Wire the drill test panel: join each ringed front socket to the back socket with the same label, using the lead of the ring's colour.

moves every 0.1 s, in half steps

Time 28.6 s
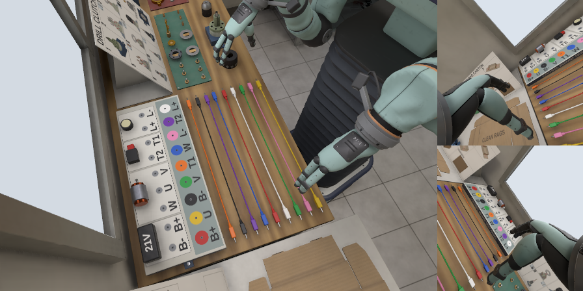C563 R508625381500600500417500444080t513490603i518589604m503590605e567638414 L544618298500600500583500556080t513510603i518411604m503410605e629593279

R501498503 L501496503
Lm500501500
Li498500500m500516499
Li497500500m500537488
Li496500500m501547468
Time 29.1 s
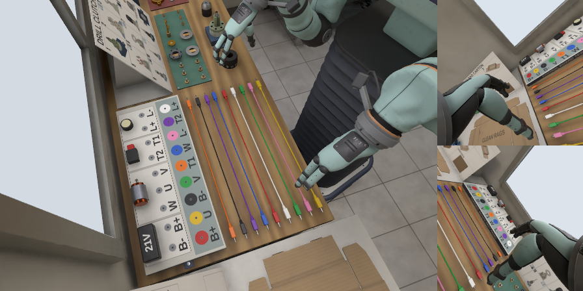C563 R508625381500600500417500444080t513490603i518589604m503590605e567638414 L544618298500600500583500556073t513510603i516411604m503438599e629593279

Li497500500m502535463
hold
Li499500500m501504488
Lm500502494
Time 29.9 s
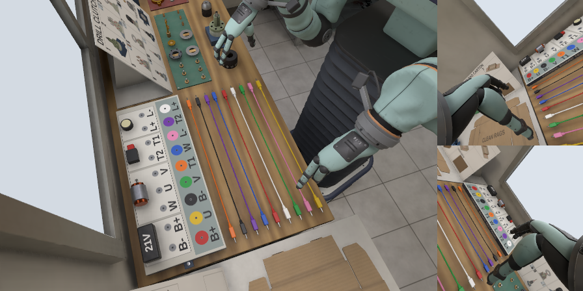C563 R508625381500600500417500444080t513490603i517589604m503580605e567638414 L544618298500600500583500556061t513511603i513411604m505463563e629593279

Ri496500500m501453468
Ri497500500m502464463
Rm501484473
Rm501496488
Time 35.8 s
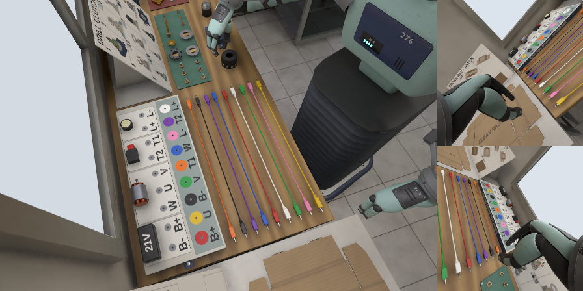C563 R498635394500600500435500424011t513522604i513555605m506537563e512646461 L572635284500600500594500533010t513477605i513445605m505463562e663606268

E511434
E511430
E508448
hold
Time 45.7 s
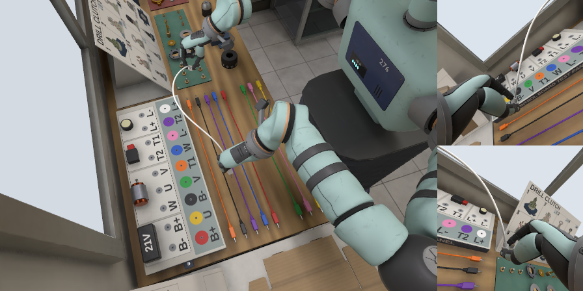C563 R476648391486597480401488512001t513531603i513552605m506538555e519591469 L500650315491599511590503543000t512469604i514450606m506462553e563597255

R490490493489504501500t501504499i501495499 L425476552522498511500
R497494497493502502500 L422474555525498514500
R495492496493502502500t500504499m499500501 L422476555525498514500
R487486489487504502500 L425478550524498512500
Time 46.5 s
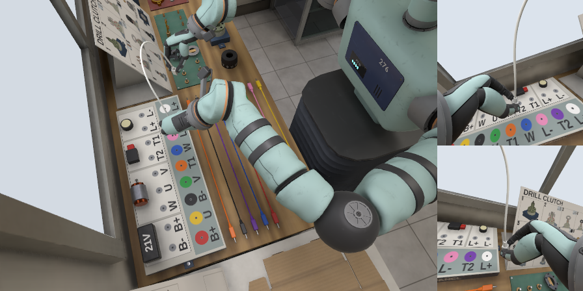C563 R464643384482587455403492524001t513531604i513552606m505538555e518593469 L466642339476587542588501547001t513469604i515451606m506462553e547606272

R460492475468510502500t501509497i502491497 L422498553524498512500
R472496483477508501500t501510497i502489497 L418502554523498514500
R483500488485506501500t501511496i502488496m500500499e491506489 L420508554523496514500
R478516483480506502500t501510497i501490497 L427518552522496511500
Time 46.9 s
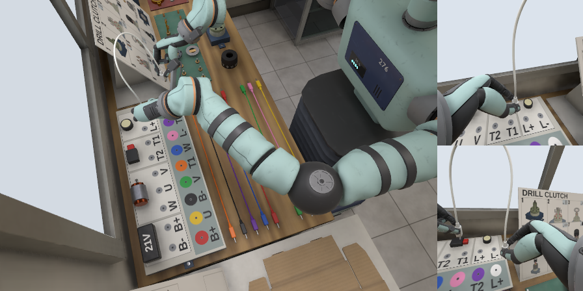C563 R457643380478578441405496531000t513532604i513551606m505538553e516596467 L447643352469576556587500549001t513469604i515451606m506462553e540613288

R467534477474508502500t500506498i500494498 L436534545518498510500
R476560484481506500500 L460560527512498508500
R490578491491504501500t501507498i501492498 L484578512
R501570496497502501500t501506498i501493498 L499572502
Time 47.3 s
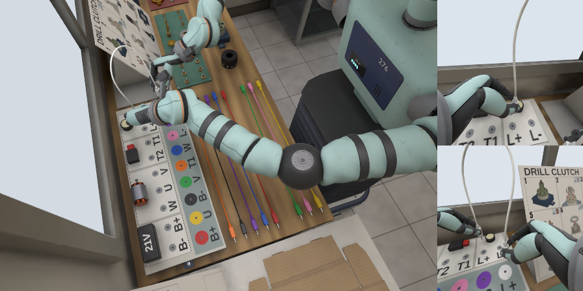C563 R453658377476571434406500534001t513532604i513552606m505538553e513606464 L439658357466571561587499550001t513469604i515451606m506462553e538621301

R505554497t501505498i501494498m500500501 L506554500t503489496i500511496e502528513
R504534499 L506534500t503493498i500508498e501516511
R504520501 L504520499t502492497m500500501e501512511
Ri501494499 Le501506509
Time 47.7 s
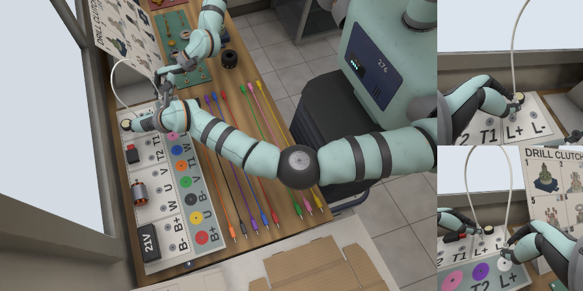C563 R453665377476571434406500534001t514531603i513552605m505538554e512612464 L439665357465571561587500550001t515469604i513450607m506462553e538626303

R503500499
hold
hold
hold
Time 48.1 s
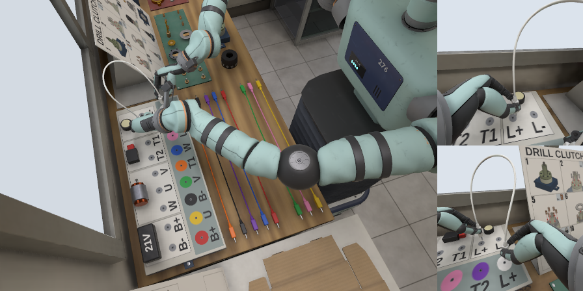C563 R453665377476571434406500535001t514531603i513552606m505538554e512612464 L439665357465571561587500550001t515469604i513449607m506462554e538626303

hold
hold
R503494497 L506496495
hold
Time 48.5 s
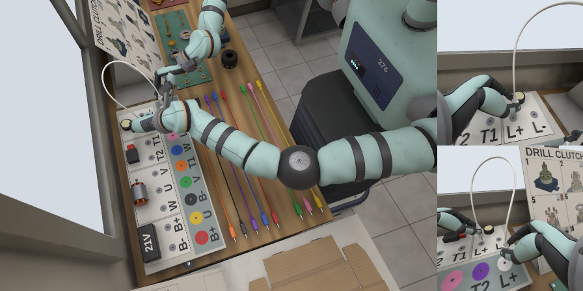C563 R453665377476571434406500535001t514531603i513552606m505538554e512612463 L439665357465571561587500550001t515469604i513449607m506462554e538626303

Lt499493498i501509497m500501501
hold
hold
hold
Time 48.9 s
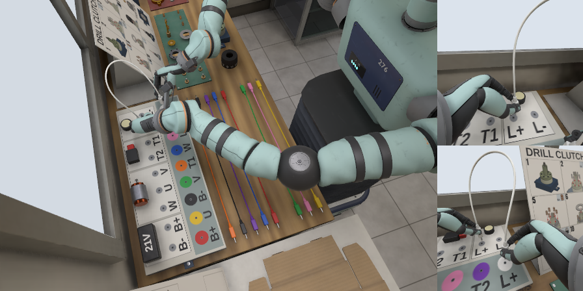C563 R453665377476571434406500535001t514531603i513552606m505538554e512612463 L439665357465571561587500550001t513470604i513450606m506463555e538626302

hold
hold
hold
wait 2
R503498497501500503500 L507498498499500504500
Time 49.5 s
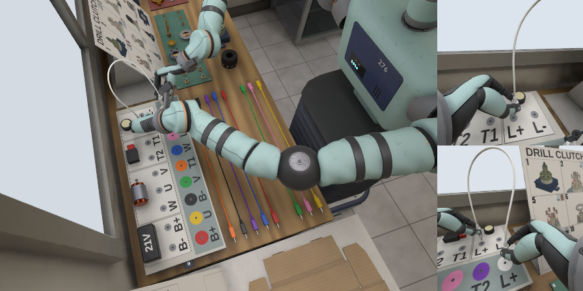C563 R453665377476571434406500535001t514531603i513552606m505538554e512612463 L439665357465571561587500550001t513470604i513450606m506463555e538626302

R506502495504500508500e499522497 L507502498496500507500
R508506494507500513500e501538498 L507506498491500510500
R508510496506500514500e501542496 L506508500488500513500
R505512497503500509500e503536497 L506510500491500508500
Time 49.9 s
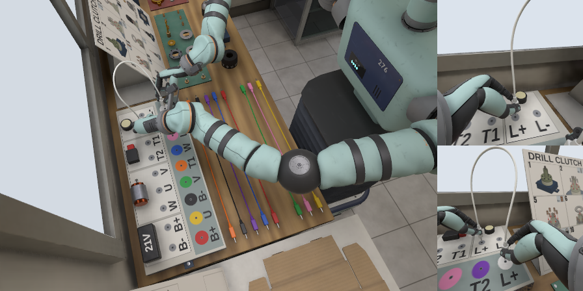C563 R453667376470571436406491534001t514531603i513552606m505538554e512618463 L439667356460572556586509550001t513470604i513450606m506463555e539628301

R503512497e501528496 L506512500
R503508499e501522496 L505508497
R503506499e503520499 L503506497
R503504499e503518499 L503502499499500502500
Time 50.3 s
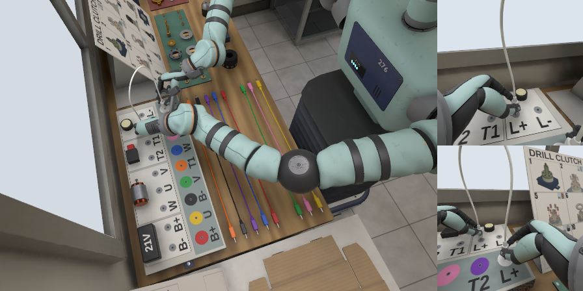C563 R453670376469571437407490534001t514532603i513552606m505538554e513623463 L439670356459573556586510549001t513470604i513450606m506463555e539630302

R503502499t500506498i501493498e501516496 L504502499
Rt499507498i501492497e501510498 Lt500491497
Rt499508497i501490497m500500499 Lt500489497i502510497m500500499
Rt500510497i502489497 Lt500488496i502512496
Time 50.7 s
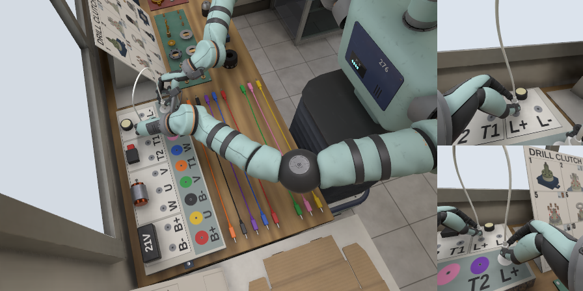C563 R454670376469571436407490534000t514532603i513552606m505538554e513625464 L440670356459572555586511549000t513469604i513450606m506463555e539630302

Rt500511496i502488496 Lt500487496i502513496m500499498
Rt500512495i502487495 Lt500486495i502515495
Lt501485494i503516494
hold
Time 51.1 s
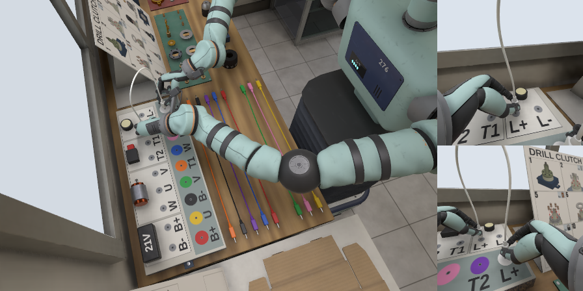C563 R454670376469571436407490534000t514533603i513552606m505538553e513625464 L440670356459572555586511549000t513469604i513450607m506462553e539630302

Rt500511496
R503498499502500501500 Li501516494
hold
Lt501487496i501515495
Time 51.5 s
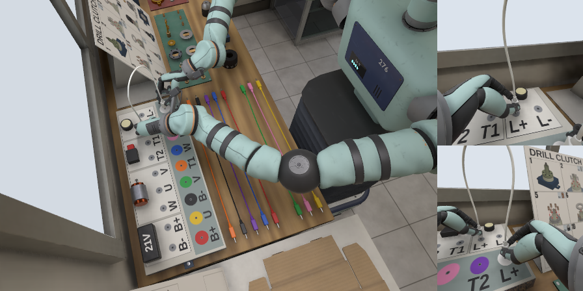C563 R454670376469571437407489534000t514532603i513551605m505538553e513625464 L440670356459572555586511549000t513469604i513450606m506462553e539630302

L503498499t501486495i503516494
Li503516494
hold
Lt500489496i500512496
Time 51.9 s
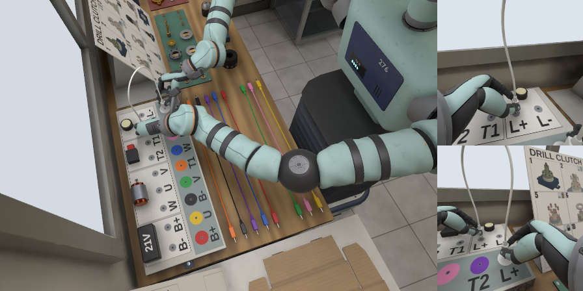C563 R454670376469571437407489534000t514532603i513551605m505538553e513625464 L440670356459572555586511549000t514469604i515450607m506462553e539630302

Lt500491497i500510497
Rt500515494i503483494 Lt500490497i500511497m500500501
R503500499t502526487i505473487m500500501 Lt501483493i502519493m500501502
R504502499t504532480i507466480e503514499 L504500501t503474487i505528486
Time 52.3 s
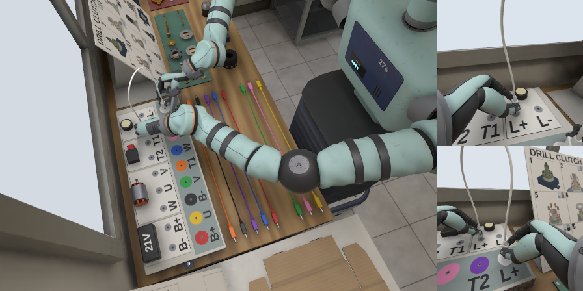C563 R454670376469571437407489534000t514533603i514551606m505538553e513625464 L440670356459572555586511549000t513469604i513449607m506462554e539630302

R504508499t504532480m501500500e504522499 L504506501t504468482i507534480m499500500
R503514499i507465479m500500499e505524497 L504514501t504466480i508536478m500499499
R503520497 L504518501t505465478i509537476
R503522497t503530481 L506522502i508537476m500500499
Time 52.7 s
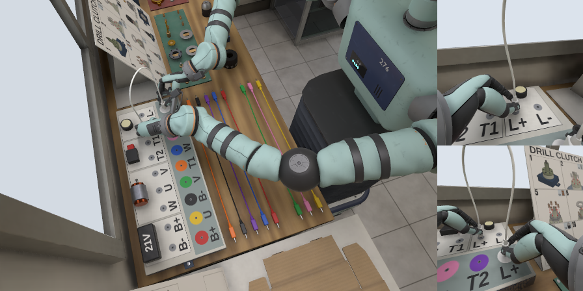C563 R454672376468571437407489534000t515535602i513552606m505538553e515629464 L440672357459572555586512549000t514467604i513450606m505462554e539631304

R503528497 L504526501
R501524496e504526495 L501524503t504467480
R503516497t502528483i508463477e503524497 L502516501
R501510496e503516499 L500508500t502470482i509541474
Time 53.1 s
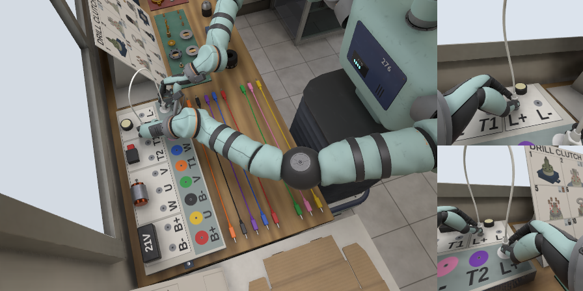C563 R454674376468571437407488534000t517537601i513553606m505538553e515632463 L440674357458572555586512549000t517464602i513447607m505462553e540633304

R499504496e501508498 L498502499
R501502498 L500500500
R501502498 L500500500
hold
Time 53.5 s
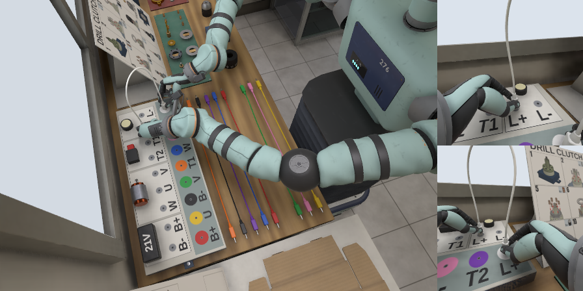C563 R454674376468571437407489534000t517536602i513553606m505538553e516633464 L440674357459572555586512549000t516465603i513448607m505462553e540632304

hold
Rt501522488i506470485 Lt501476487i506533484
Rt500508497i502489497 Lt500491497i502512497
R501502496t500499500i500501500 Lt500501500i500499500
Rt500499500i500501500 Lt500501500
Rt500498500i500501500 Lt500501499i499499499
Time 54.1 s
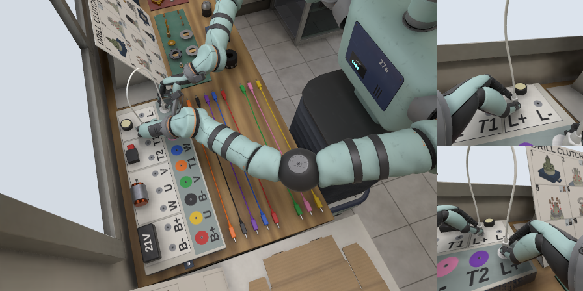C563 R454674376469571437407489534000t517533602i513555606m505538553e516633464 L440674357459572555586511549001t516468604i513446607m505462553e540632304

Rt500498500i500501500 Lt500501499i499498499
Rt500497500i500504500 Lt499505500i499495499m500500501
Rt500497500 Lt498509501i500496499m500500503
Rt500496500i500501499m500500501 Lt497509501i500499499m500501504
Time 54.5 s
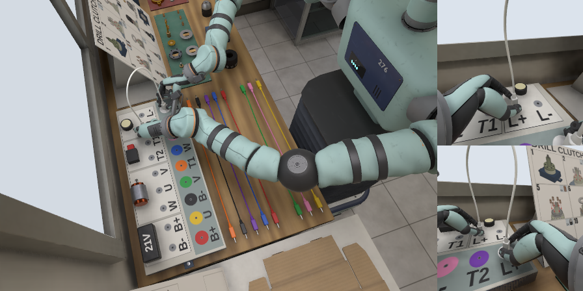C563 R454674376469571437407489534005t517530602i513558606m505538553e516633464 L440674357459572555586511549009t515474604i512442606m505462555e540632304

Rt498495501i500499499m500499505 Lt498505501m500501506
Rt497495502i500498500m500498506 Li500502500
R502496501t497496502m500499506 L504496499m500499503
R504494501t498497501i500499500m500500504 L504494499t499500500m500500502
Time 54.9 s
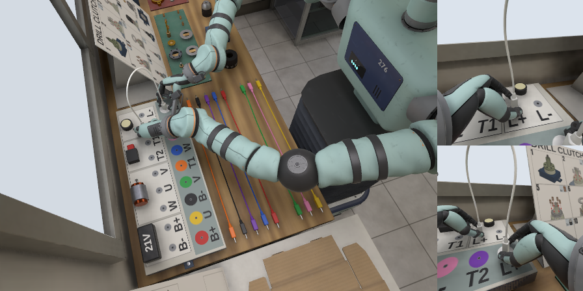C563 R454674376469571437407489534009t514525604i513557606m505536559e516633464 L440674357459572555586511549011t513477604i512443605m505463560e540632304

R504492499m500501503 L505492497m500500502
R506488502t499499500i500499499m500500502 L508488494m500500502
R516472509t499499500m500500502 L516472484m500500502
R526454517504498499500 L523454480497500497500e500474460
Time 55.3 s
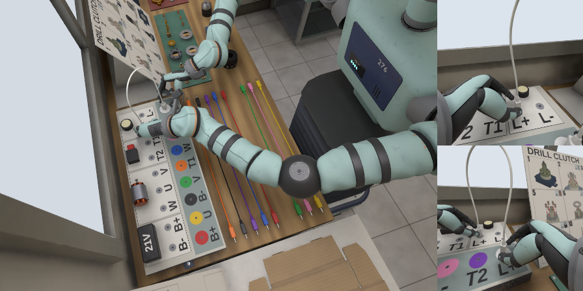C563 R456670378469572437407489534011t513523604i513557605m505536562e516631466 L441670355459573555586511549011t513477604i512444605m505464562e540632300

R533438515515496499500i500498500 L529438488488500492500e495454469
R534428511526492498500 L534432500478502489500e492446487
R533434508532490498500 L534436505473502487500e490446499
R530444505534490498500 L532442506473502485500e491448508
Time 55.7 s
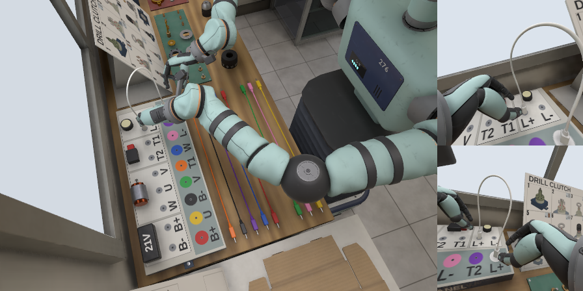C563 R463657381473583451405484526010t513523604i513556605m505536562e516619469 L448657354466584542588512547011t513477604i512444605m505464562e538620295

R526462504535490496500 L527458500479502487500
R525478502535490496500 L523470495484502491500
R525490500535490496500 L524482491485500493500
R523496499534490498500 L523486488487500494500
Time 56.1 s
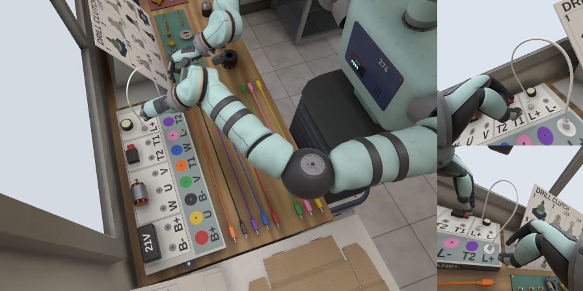C563 R468653382478594473403481514010t513523604i513556605m505536562e513612465 L453651353472591531589512545011t513477604i512444605m505464562e538613295

R521502498534490498500 L521492486489502494500
R521504500532492498500 L523496482489502494500
R517506499528494498500 L532502472486500491500
R513504498520494498500 L544506461480500490500
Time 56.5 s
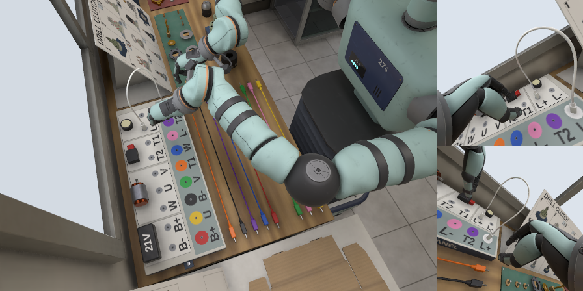C563 R472655383480598493402480504010t513523604i513556605m505536562e510611460 L459652347477595522590512543011t513477604i512444605m505464562e539611291

R509502499513496498500 L556510449475502486500
R506500500 L564512438469502484500e513478460
R505500497504500499500 L567514435467502483500
R504500499504498499500 L569516436468500481500
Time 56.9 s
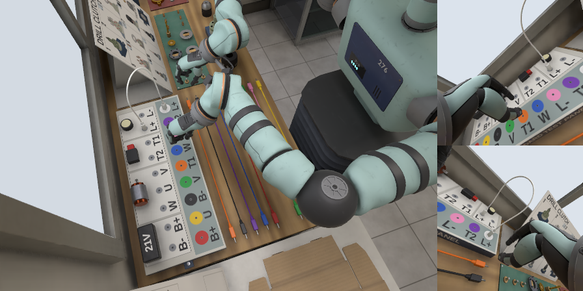C563 R473656383481598498402481501010t513523604i513556605m505536562e509611459 L473655333488599500591511539011t513477604i512444605m505464562e542607282

R504498499504498501500 L569516436468500481500
R506498500504500501500 L569516436468502481500
R507500498504500499500 L569516434468502481500
R507500498506498500500 L567516435467500483500
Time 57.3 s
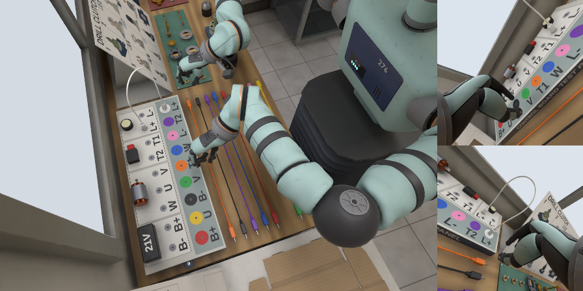C563 R474657383481598502402481500010t513523604i513556605m505536562e509611458 L488660318501597476593508536011t513477604i512444605m505464562e546603274

R509502499513496500500 L555514446473500485500
R511506499520494498500 L545512458479500487500
R515510500526492498500 L533508469484500491500
R521516500530492497500 L524506476488500492500
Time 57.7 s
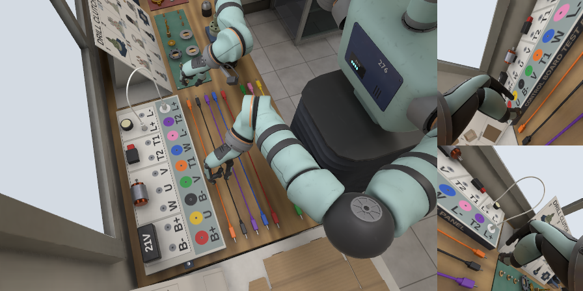C563 R476659384482597517402483492010t513523604i513556605m505536562e507611454 L497662309508592462594506534011t513477604i512444605m505464562e549600270

R521518500534492498500 L523506480489500494500
R521518498534490498500 L523506480489500494500
R521520498534490498500 L526508479489500494500
R521524500534490498500 L528512477489500494500
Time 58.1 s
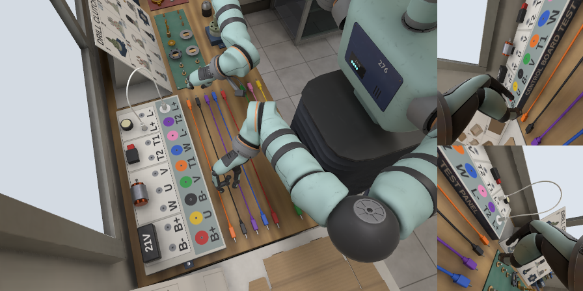C563 R480664385481590540403488480010t513523604i513556605m505536562e504611446 L502665304512588454594505533011t513477604i512444605m505464562e549600269

R521528500532490498500 L530516472486500491500
R521530500532492498500 L536518467484502491500
R519530500528492496500 L541524463482502490500
R517526499524494497500 L544530460480500490500
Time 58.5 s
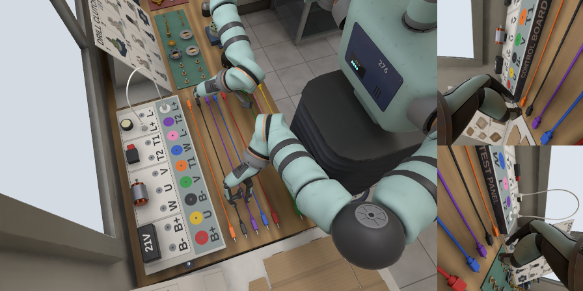C563 R484671385480578559404496472010t513523604i513556605m505536562e502613437 L511670296517581443595502532011t513477604i512444605m505464562e551600267

R515524500519494500500 L544530459480500490500
R512522502517496499500 L541528463480500490500
R510516501513498500500 L529520474485500493500
R506508500506498500500 L519512485491500495500
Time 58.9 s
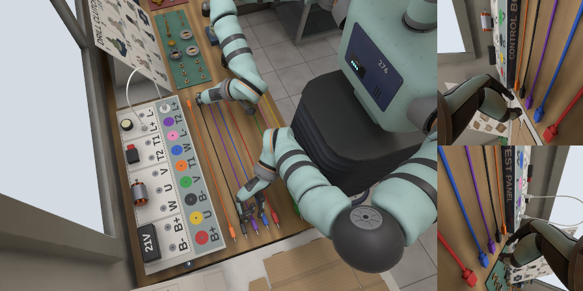C563 R486676386478571567405499469010t513523604i513556605m505536562e501615431 L518675288521572434595500531011t513477604i512444605m505464562e551602266

R504502501503498499500 L511504493
R504498501 L504498499
hold
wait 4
L499498502
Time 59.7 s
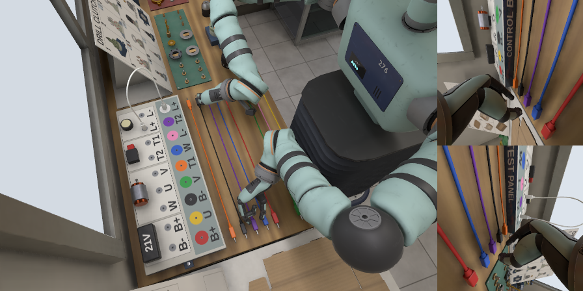C563 R486676386478571567405500469010t513523604i513556605m505536562e501615431 L519676288522571433595500531011t513477604i512444605m505464562e551602266

R503498503
hold
R502496501
hold
R503498499t500502500i500498500 L502498501
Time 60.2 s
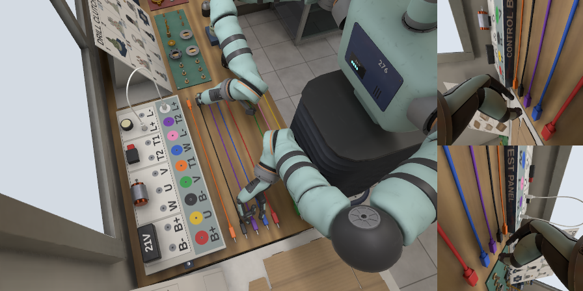C563 R486676386478571567405500469010t513523604i513556605m505536562e501615431 L518676288522571433595500531011t513477604i512444605m505464562e551602266

R502504501t500504499i500496499 L502504501
R502510501500502500500t500501500i500498500 L502510501
R503518499t500503499i500496499 L501518503
R503524499t500499500i500501500 L501526503
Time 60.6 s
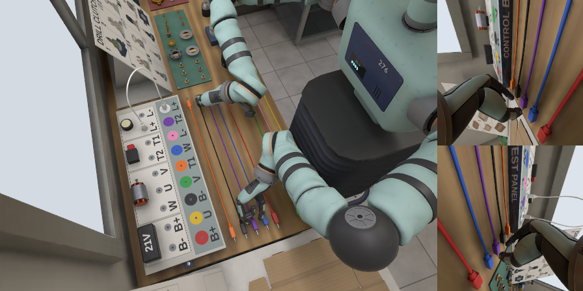C563 R486679386479571567405500469006t513525604i513553605m505536562e501618430 L518679288522571433595500532011t513477604i512444605m505464562e551604267

R502522501t500503499i500496499m500501500 L504524501
R504514501t500499501i500502501 L502516501
R504508501 L502508501
L504504501
